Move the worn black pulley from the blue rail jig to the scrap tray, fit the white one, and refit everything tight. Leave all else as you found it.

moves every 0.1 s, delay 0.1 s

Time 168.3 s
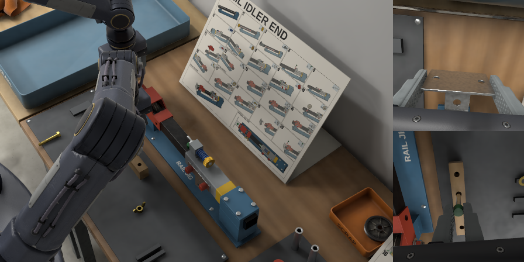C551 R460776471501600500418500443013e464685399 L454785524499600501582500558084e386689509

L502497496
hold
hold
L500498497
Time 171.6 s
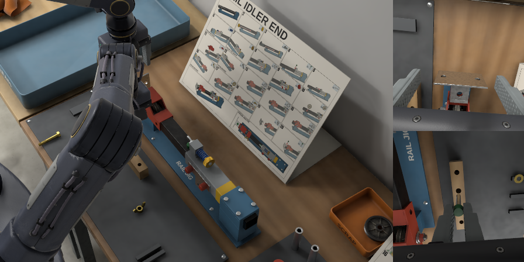C551 R460773472500600500418500442013e464685400 L452770520500600500579500561101e378682503

R499465532 L452502486500460500460
R500466540501500500500 L454510474500450500460
R502474545 L453513469500445500500
R504487546501500500500 L457517466499447499460
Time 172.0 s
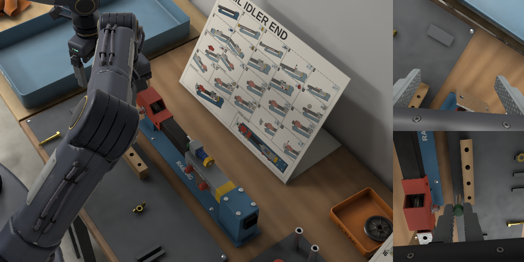C551 R460760486499600501418500443013e461689411 L432771514501600501532499595090e364675494

R506495549 L462524461500449498460
R506502546 L468531460500454497460
R505506539 L473534462500459497467
R504509527 L480532469500469497500
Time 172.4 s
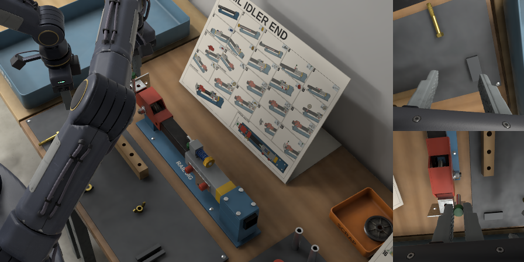C551 R462759506499600501418499442013e457700429 L418783499503600502463499593040e357672489

R502510514 L488526481500482499500
R501508504 L495518491500492500500
hold
R500500498 L500501499
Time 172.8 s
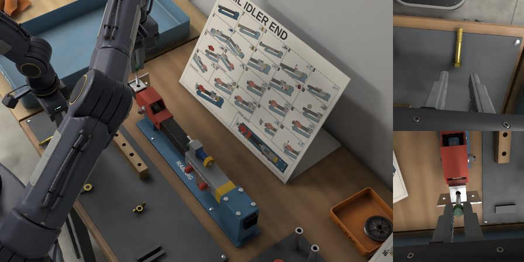C551 R462763512499600501418500442013e456704433 L413792492504600503442500582028e361673489

hold
hold
hold
R500502499 L500504499
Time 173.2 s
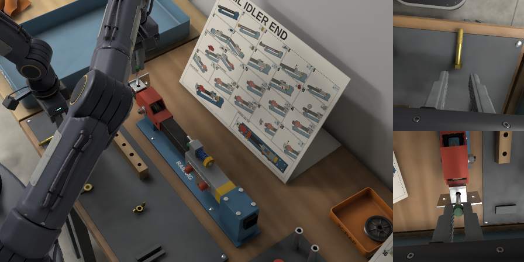C551 R462763512499600501418500442013e456704433 L413792492504600503442500582028e362673490

R500505499 L500509499500499500500
R500506499 L500515498
R500505498 L500518498
R500503498 L500515498
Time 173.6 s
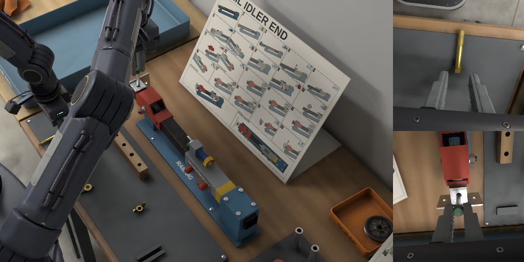C551 R463765512499600502418500443013e457704433 L414797492504600503442500581028e366673491

L500510499
L500504499
hold
hold
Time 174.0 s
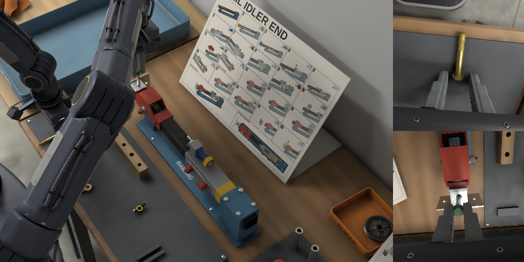C551 R463766512499600502418500442013e457704433 L414801492504600503442500581028e371675493

L500499499500499500472
hold
hold
hold
L499500499
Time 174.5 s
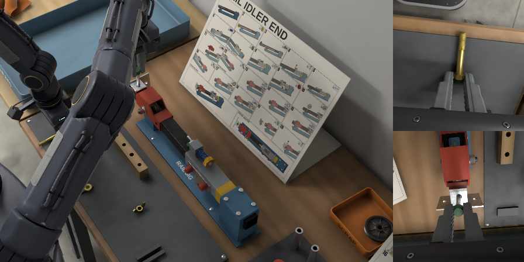C551 R463766512499600502418500442013e457704433 L414801492504600503441500581014e371675493

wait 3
R499502499 L499496499
R499505499 L499490500
R499511499 L499479503
R500516499 L499470507
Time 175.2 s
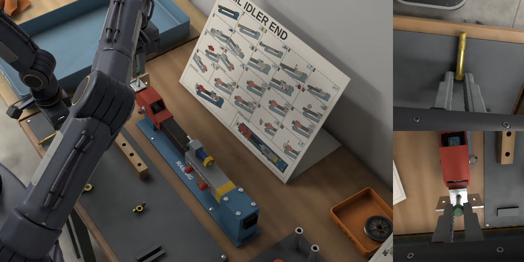C551 R462767512499600501418500442013e457705433 L413798492504600503441500581014e366674491

R500520498 L497462511
R500520498 L497461512
R500515499 L497467510
R500509499500500500515 L498476507
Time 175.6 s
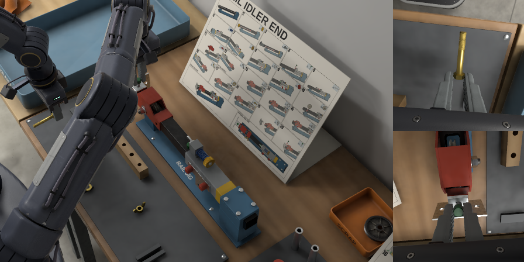C551 R462775512499600501418500442013e459707433 L412784497505600503441500581014e352672486

R500503499e504504500 L499488503
hold
hold
hold
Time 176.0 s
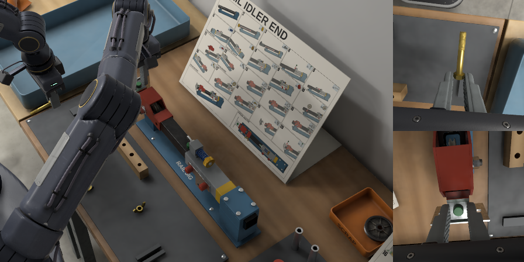C551 R463777512499600501418500442028e460708433 L412779499504600503441500581014e350671485

hold
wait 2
R500490499
R499481497
R498474487
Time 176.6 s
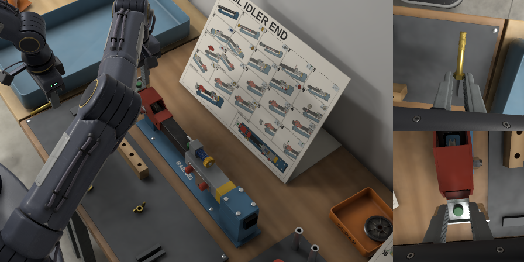C551 R463775512499600501418500442028e459706433 L412779499504600503441500581014e350671485

R496473475 L501498499
R495478458 L508494504
R492488446500497500500 L518488511500501501500
R488498443500485500500 L531481520499501502500
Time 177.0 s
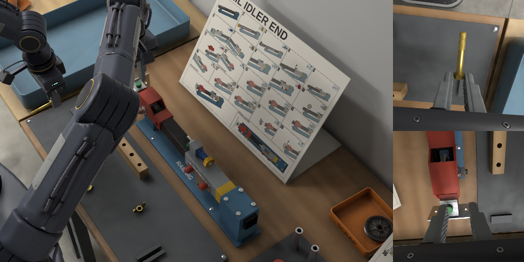C551 R461766500499600502418500442028e462694418 L414778500504600503441500581014e352671486

R483504445500473500500 L540476527499501502500
R480509448499461500500 L544475529499501502500
R476513449499452499500 L547476527499501502500
R475516451499448499500e510496468 L551483521e541513518
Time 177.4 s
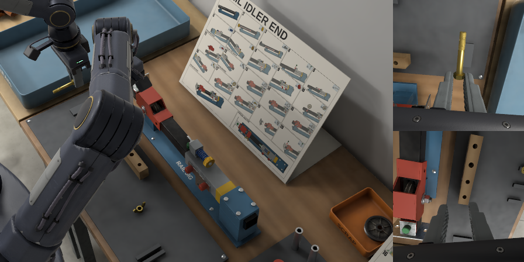C551 R454768478499600501450501413028e465687401 L431769511501600501442500582014e366674492

R475518453499449500500 L554490515
R474526457499450500500 L558495511
R473534464499454500500 L559497508
R475539471499460501500 L559499506
